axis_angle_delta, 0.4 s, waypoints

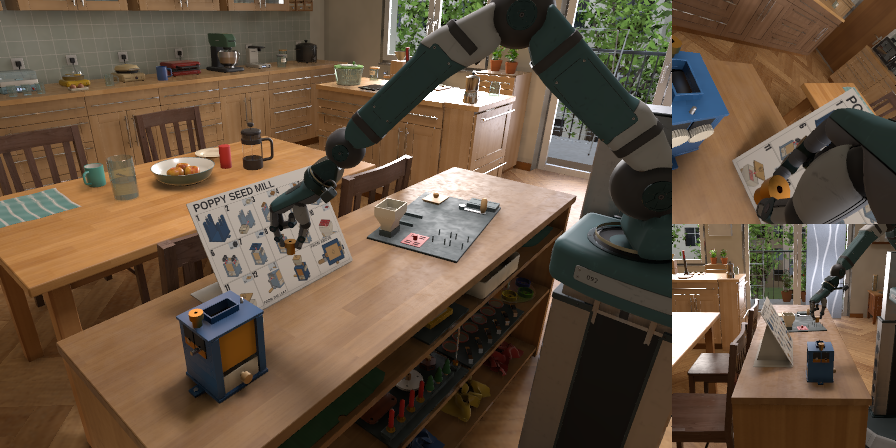R 348 -551 1030, -2 -1 -100, 47 -89 0, 10, tips 15 30 124, 16 64 125, 7 45 62. Base. Camera 923 122 1474, -66 -62 -42, -69 73 1

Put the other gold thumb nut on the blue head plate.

position: 0.0 0.0 0.0; gripper: 0.0; thumb: 0.1 1.1 -0.3; index: 0.1 -1.0 -0.3; middle: 0.0 0.0 0.0
base: 9.0 -0.1 -0.7
